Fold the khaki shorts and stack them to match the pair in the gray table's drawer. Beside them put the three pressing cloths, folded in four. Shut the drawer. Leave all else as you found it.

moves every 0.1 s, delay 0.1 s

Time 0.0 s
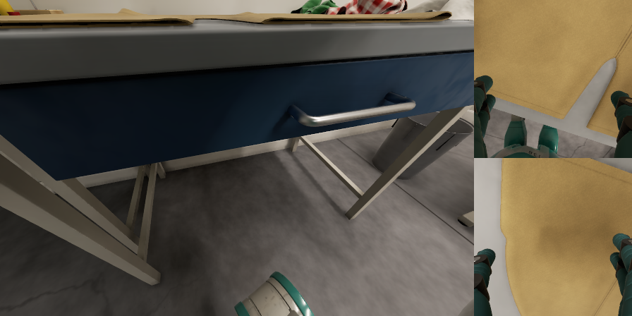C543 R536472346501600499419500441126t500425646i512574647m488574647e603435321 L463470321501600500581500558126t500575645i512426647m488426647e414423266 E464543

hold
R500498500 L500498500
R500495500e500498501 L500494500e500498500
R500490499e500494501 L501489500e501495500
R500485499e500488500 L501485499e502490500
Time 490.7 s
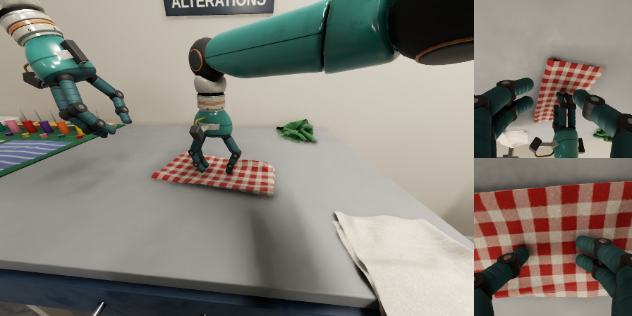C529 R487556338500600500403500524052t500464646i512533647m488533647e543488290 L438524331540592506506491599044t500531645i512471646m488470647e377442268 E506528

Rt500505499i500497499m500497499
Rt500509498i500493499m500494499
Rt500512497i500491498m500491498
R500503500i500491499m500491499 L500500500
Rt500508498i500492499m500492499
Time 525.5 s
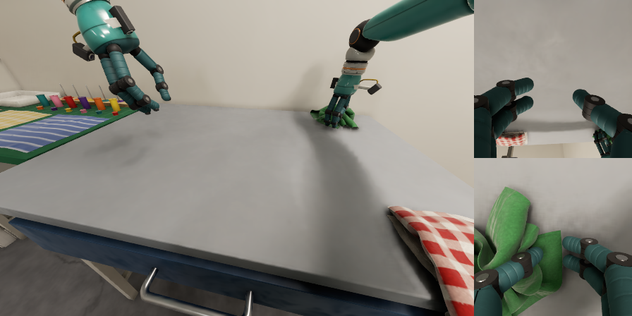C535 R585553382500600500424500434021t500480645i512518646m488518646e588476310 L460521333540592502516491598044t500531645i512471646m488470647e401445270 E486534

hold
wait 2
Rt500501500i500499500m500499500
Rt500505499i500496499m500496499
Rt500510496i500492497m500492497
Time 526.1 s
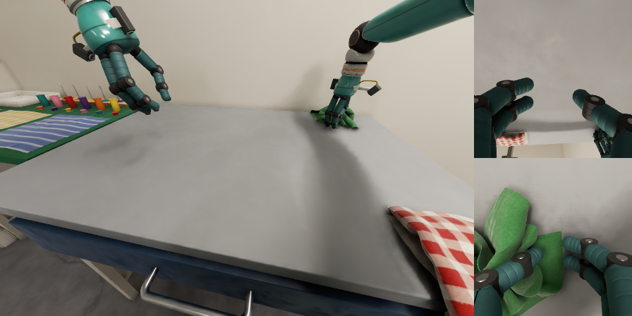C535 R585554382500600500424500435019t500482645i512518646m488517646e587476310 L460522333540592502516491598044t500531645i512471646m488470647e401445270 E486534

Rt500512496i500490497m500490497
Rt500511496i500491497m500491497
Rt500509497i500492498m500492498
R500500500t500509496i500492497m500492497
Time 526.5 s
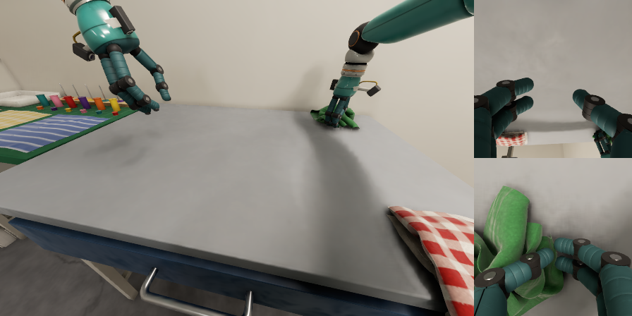C535 R585554382500600500424500434000t500494641i512508643m488508643e587476310 L460521333540592502516491598044t500531645i512471646m488470647e401445270 E486534

Rt500506498i500494499m500494499
Rt500507497i500493498m500494498
hold
Rt500512494i500489496m500490496
hold
Rt500515492i500487494m500487494
Rt500516491i500486493m500487494
Rt500517491i500485493m500487494
Rm500487494
hold
Rt500517490i500484492m500486493
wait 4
R500501500
hold
R500502500
hold
hold
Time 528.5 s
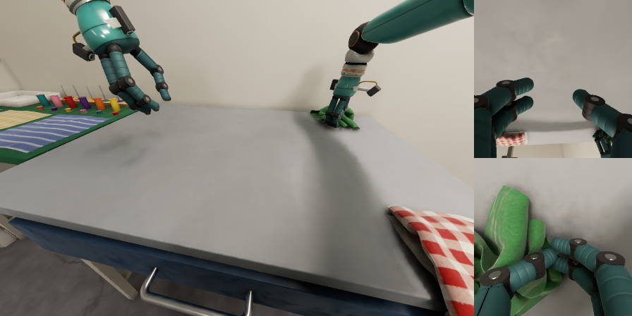C535 R585554382500600500424500435000t500496641i512506644m488504644e587476310 L460521333540592502516491598044t500531645i512471646m488470647e401445270 E486534

R500499500
R499496500
R499494499
R499493499
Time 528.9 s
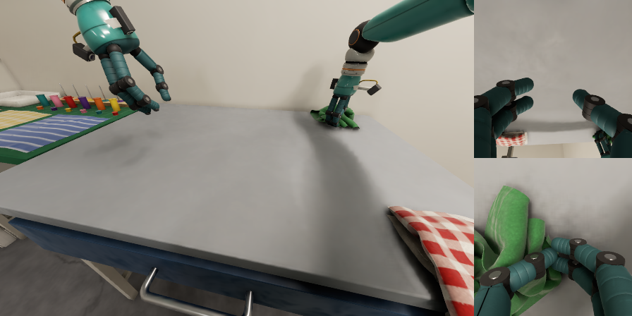C535 R585553382500600500424500434000t500496642i512506644m488504644e588475309 L460521333540592502516491598044t500531645i512471646m488470647e401445270 E486534

R498491499
R497489498
R496488497
R497489497
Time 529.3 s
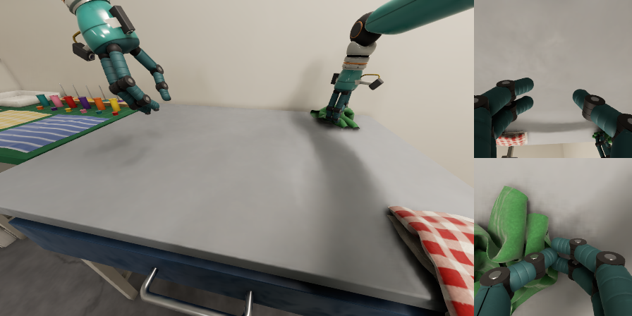C535 R584549381500600500424500434000t500496642i512506644m488504644e592472309 L460521333540592502516491598044t500531645i512471646m488470647e401445270 E486534

R498493498
R500498499
hold
hold
hold
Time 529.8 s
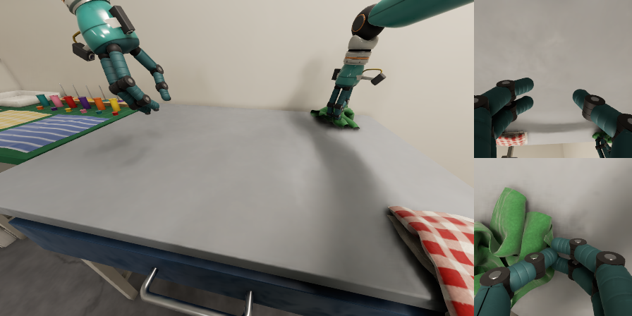C535 R583547380500600500424500434000t500496642i512506644m488504644e593471308 L460521333540592502516491598044t500531645i512471646m488470647e401445270 E486534

R497491497501499500500
R494481493502498499500
R493476492502498499500
R493477492502498500500e514481493
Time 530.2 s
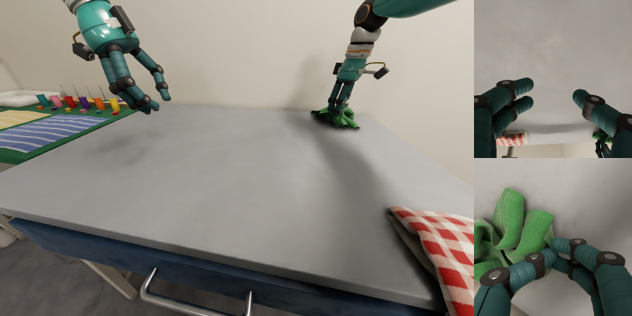C535 R581540378501600502426502433000t500496642i512506644m488504644e598466306 L460521333540592502516491598044t500531645i512471646m488470647e401445270 E486534

R493477492502498500500
R493476491502498500500
R492475490503498499500
R491474490503498499500
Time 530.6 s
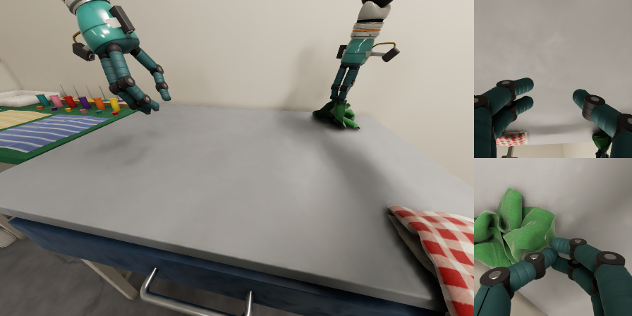C535 R578530374501600507428506431000t500496641i512506644m488504644e604458302 L460521333540592502516491598044t500531645i512471646m488470647e401445270 E486534

R490474489503498499500
R490474488504498499500
R491474488504498499500
R491475489504498500500
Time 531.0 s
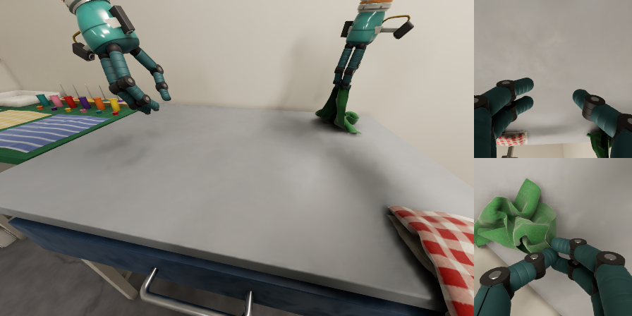C535 R574518369503599513430511429000t500496641i512506644m488504644e609452298 L460521333540592502516491598044t500531645i512471646m488470647e401445270 E486534

R494485493
hold
hold
hold
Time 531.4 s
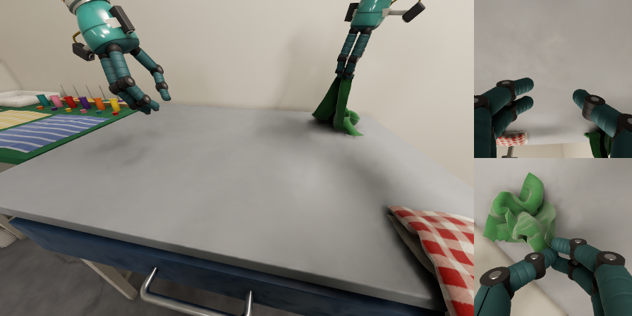C535 R572514368502599515431512429000t500496641i512506644m488504644e611450296 L460521333540592502516491598044t500531645i512471646m488470647e401445270 E486534

hold
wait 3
R500500500
hold
R498500501500499499500 L499500500 B500500499
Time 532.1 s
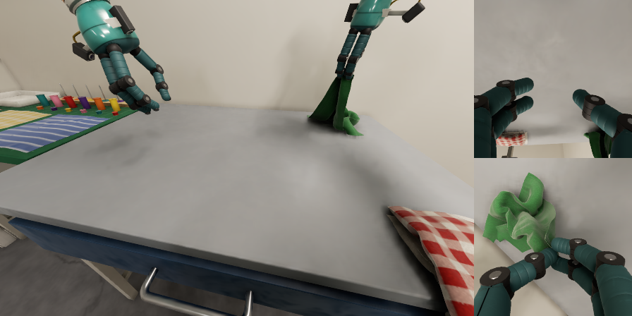C535 R572514368502599514431512429000t500496641i512506644m488504644e611450296 L460521333540592502516491598044t500531645i512471646m488470647e401445270 E486534

R496500502 L497500499 B500500498
R495500502500499500500 L495500499500499500500 B500500496
R493500503 L494500498500498500500 B499500493
R490500504500498500500e493499505 L493500497500498500500 B499500491
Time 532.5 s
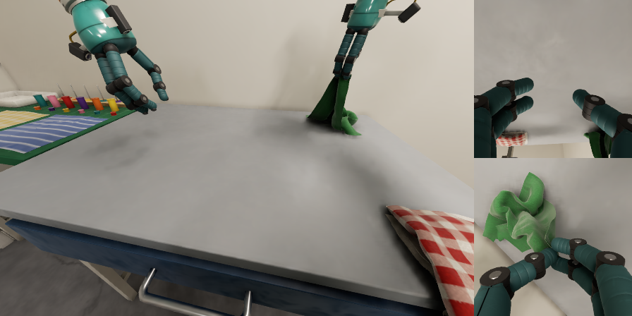C535 R570514369503599514432512428000t500496641i512506644m488504644e609451298 L459521333540592503514491599044t500531645i512471646m488470647e400445269 E486534

R488499505e491498506 L491500497500498500500 B499500490
R486499506500498500500e490499507 L489500497500498500500 B499500489
R483501506500497500500 L487501496500498500500 B499500487
R482500507500497500500 L486500495500497500500 B499500485
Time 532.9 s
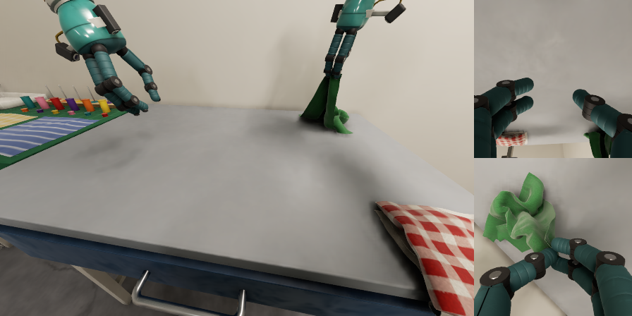C535 R564514371502599514435512425000t500496641i512506644m488504644e605450301 L454521332540592504511491599044t500531645i512471646m488470647e397444266 E486534

R481499508501497500500 L485499494500496500500 B499500483
R479500507501496500500 L484500494500496500500 B499500482
R477500508500496500500 L483500493500497500500 B499500481
R475500508500496500500 L482500492500496500500 B499499480
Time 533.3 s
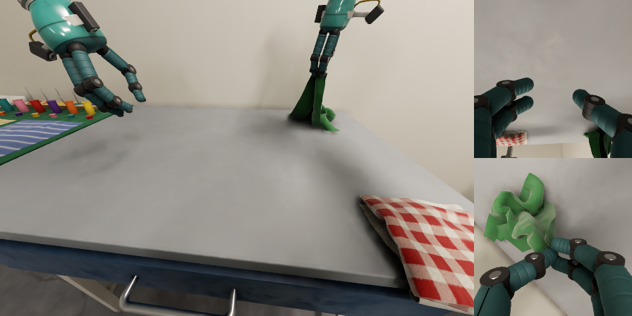C535 R553514375502599515439513421000t500496641i512506644m488504644e597452306 L446521328539592507505491599044t500531645i512471646m488470647e391443261 E486534

R474500508500496500500 L481500492500496500500 B499499479
R474500508500496500500 L481500492500496500500 B499500478
R472500507500495500500 L481500491499496500500 B498500477
R471500507500495500500 L480500490499495500500 B498500477
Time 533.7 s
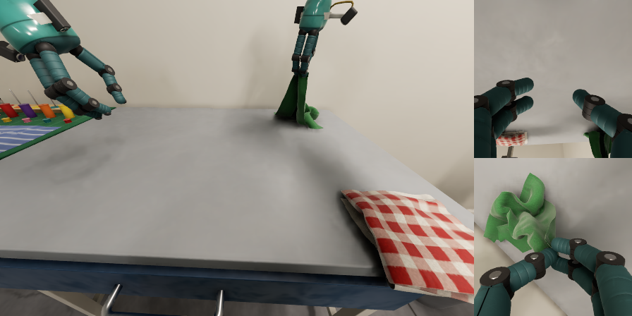C535 R543514378501599515444513418000t500496641i512506644m488504644e588453310 L439521325539592509499491600044t500531645i512471646m488470647e386442256 E486534

R471500507500495500500 L480500489500495500500 B498500476
R471500506500496500500e474498507 L480500489500495500500 B498500476
R470500506501496500500 L479501489500495500500 B499500476
R470499506501495500500 L480500489500496500500 B499500476
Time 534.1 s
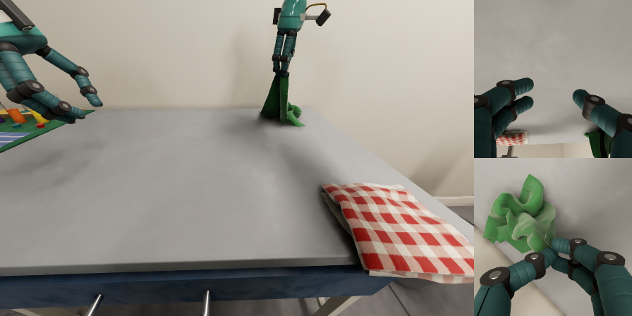C535 R530514381500599515450513414000t500496641i512506644m488504644e577454313 L430521321538592512491491599044t500531645i512471646m488470647e381442248 E486534

R471501505500495500500 L481500489500496500500e491496484 B498500476
R471500504500495500500 L482500488500495500500e492495484 B498499477
R472499503500496500500 L482499487500495500500 B499499478
R473500503500496500500 L483500488500496500500 B499500478
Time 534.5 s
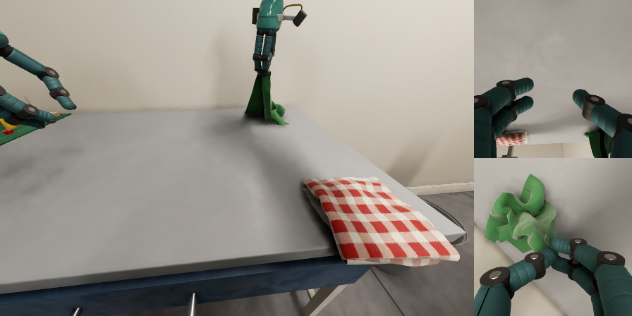C535 R517514382499599515456513411000t500496641i512506644m488504644e564455315 L421521315537592514485491598044t500531645i512471646m488470647e377440241 E486534

R473501503500496500500 L483500489500496500500 B498500479
R474500501500496500500 L484501489500496500500 B498500480
R476499500501496500500 L486500489500496500500 B499500481
R478500501501496500500 L487500490500497500500 B499500482
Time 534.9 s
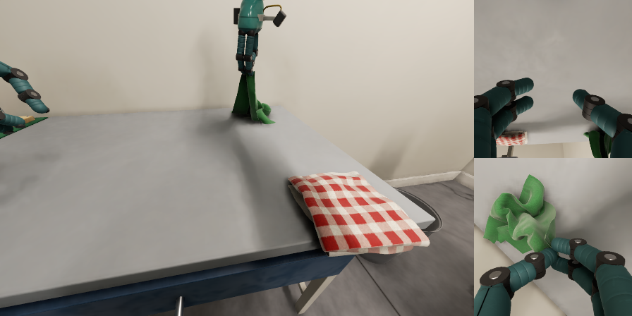C535 R506514383498599515462513408000t500496641i512506644m488504644e553456315 L414521311536592517478490597044t500531645i512471646m488470647e374440234 E486534

R479501502500497500500 L487500490500497500500 B499500483
R481500501500497500500 L488500491500497500500 B499500485
R483499500500497500500 L490500492500497500500 B499500486
R486500500500498500500 L492500492499498500500 B499500488
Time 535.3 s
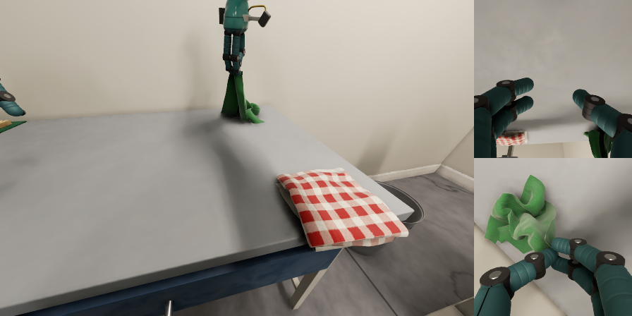C535 R498514383497599515466513407000t500496641i512506644m488504644e542457314 L409521307535592519474490596044t500531645i512471646m488470647e372440228 E486534

R487500500500498500500 L493500493499498500500 B499500490
R489500500 L494500495 B500500492
R492500499500499500500 L495500496500499500500 B500500494
R495501500 L497500498 B500500495
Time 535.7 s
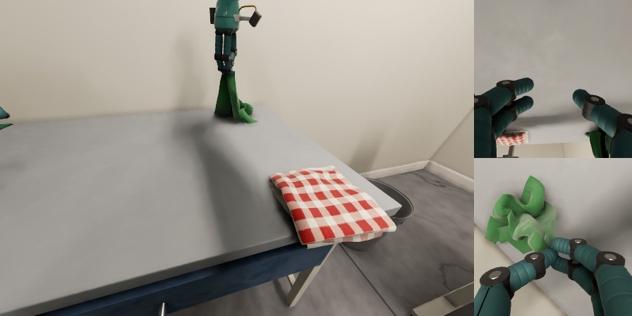C535 R493514383497599514468513406000t500496641i512506644m488504644e535458312 L407521304535592519472491596044t500531645i512471646m488470647e371440225 E486534

R497500500 L499500499
hold
hold
hold
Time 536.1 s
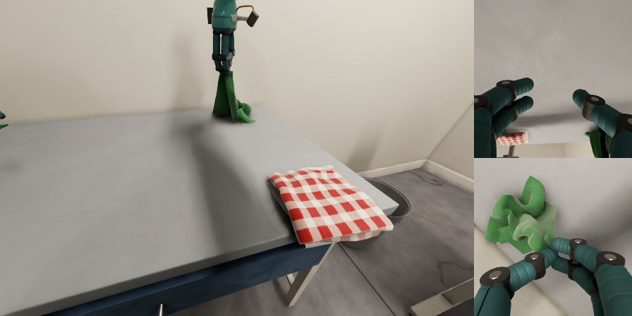C535 R492514383497599515468513406000t500496641i512506644m488504644e533458311 L406521304535592519472491596044t500531645i512471646m488470647e371440225 E486534

L500500500
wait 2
R498489496502497500500 L502500500500500498500m500501500
R496478491505495500500 L503500500501500495500t500499500i500501500
R496472488506494500500 L504499500501501494500t500497500i500502500m500502500
R496472486506494500500 L505499501501501494500t500499500i500501500
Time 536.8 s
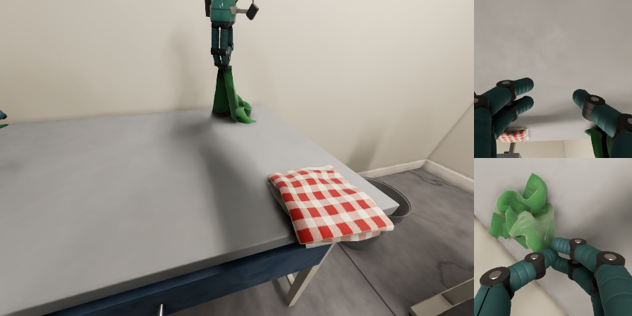C535 R491508381496598519473517405000t500496641i512506644m488504644e544453314 L407521304539590519472492596043t500531645i512471646m488471647e370441224 E486534

R495471487506494500500 L505500501501500494500t500497500i500502500m500503500
R495472487506493500500 L504501500501500494500t500499500i500501500m500501500
R495471486506493500500 L504500500501501494500t500497500i500502500m500502500
R495472485506493500500e515481497 L505500500501501494500t500499500m500501500
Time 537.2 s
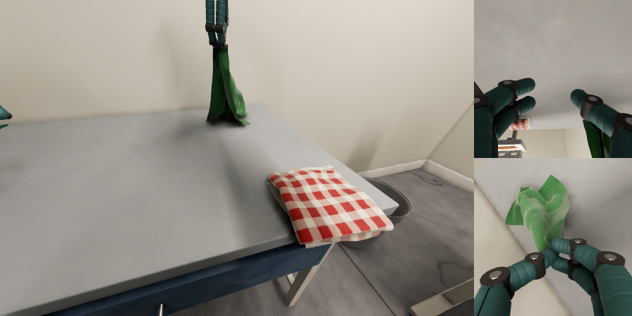C535 R489495375494596528483526405000t500496641i512506644m488504644e553446314 L409521304547586520472493596038t500528645i512473646m488473646e370443224 E486534

R494472483506493500500 L505500500501501494500
R495473480506493499500 L504500500500500494500
R495473478507493498500 L505500500500500494500
R494473477507493498500 L505500500501501494500t500499500i500501500m500501500
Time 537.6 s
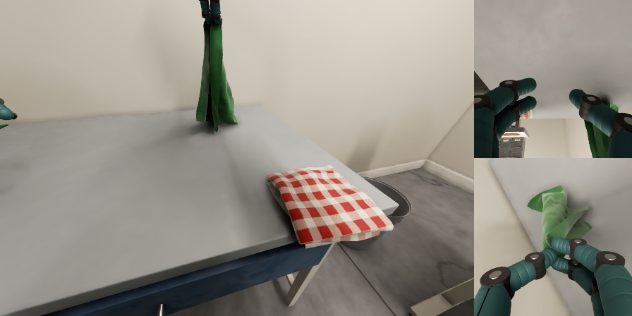C535 R487483367491593537493536407000t500496641i512506644m488504644e558438312 L412521304555581520472495596036t500527645i512474646m488474646e369444224 E486534

R494474476507493499500 L504500501501501494500t500497500m500502500
R495474476508493499500 L504501501501500494500t500499500m500501500
R495475476507493498500i500484492 L505500500501500494500t500497500i500502500m500502500
R495477476507494498500 L505500500501501494500t500500501i500501500
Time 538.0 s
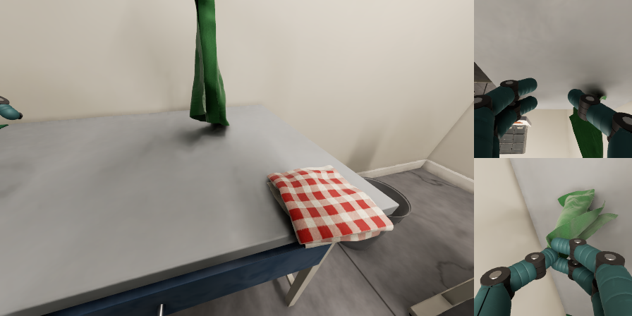C535 R484471357488588546504547412000t500497641i512506644m488504644e562432310 L414521305563575521472496596034t500525645i512475646m488475646e369446224 E486534

R495481475507494499500e505484493 L505500500501501494500t500498500
R496484475506495499500 L505501501501500494500t500499500m500501500
R497486474505497499500t500517490 L505500500501500494500t500499500i500501501
R497488474505497499500m500485493 L505500500501501494500m500501500
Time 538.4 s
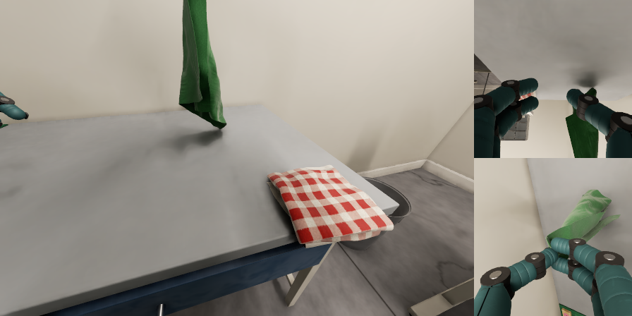C535 R482462345486582555512556418000t500497641i512506645m488504644e564426307 L417520305570568522473497596031t500524645i512476646m488476646e369449224 E486534

R497490474505497499500i500484492 L504500500501501494500t500497499i500501500m500502500
R497489475505498500500 L504501501500501494500t500499500i500503500
R497489475505498500500 L504501500500500494500t500497499i500503499
R497490474506497499500i500483492 L505500500501500494500t500500501i500502500
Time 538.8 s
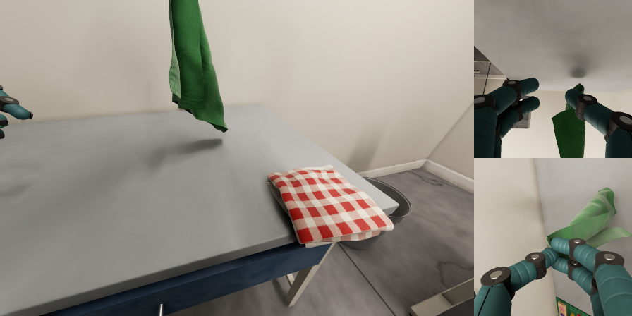C535 R481458335484578560514562423000t500497641i512506645m488504644e564421305 L418520305576562521474499597028t500522645i512477647m488478646e368451225 E486534

R497491474506497499500 L505500500501501494500t500498500i500502500m500501500
R497490475505498499500t500517490 L505501501501501494500t500501500i500501500
R498493483503499499500m500484492 L503500501501500495500
R499497493501499500500 L501500500t500501500
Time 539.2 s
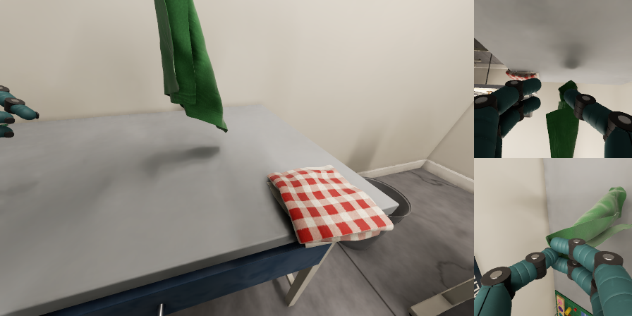C535 R480454324483573566518568429000t500497641i512506645m488504645e562417303 L421520305581555521475500597025t500521645i512479646m488479646e368454226 E486534

Ri500483491 L500500500500500500500
L500500500
Rt500518489
hold
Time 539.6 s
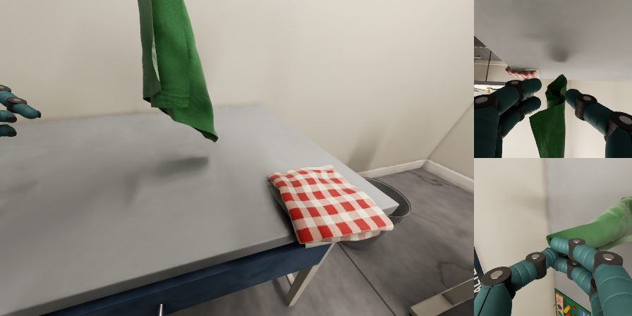C535 R480453324483573566518568429000t500497641i512506645m488504645e562417303 L421520305581554522475500597026t500522645i512479646m488479646e368454226 E486534

Rm500484491 E503496
E514477
E532449
E547425
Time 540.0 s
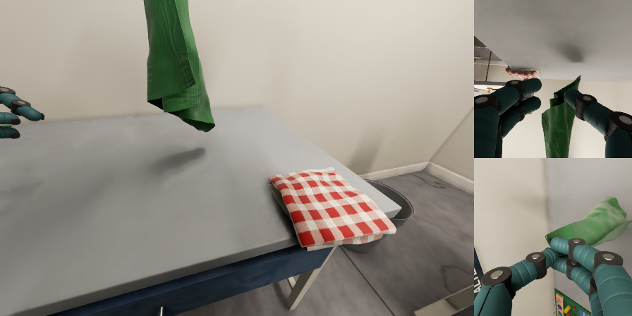C532 R483454324485573567516568429000t500497642i512506645m488503645e564419301 L423521307582554519478500597026t500522645i512479646m488479646e368455230 E488531

E551418
E541435
hold
hold
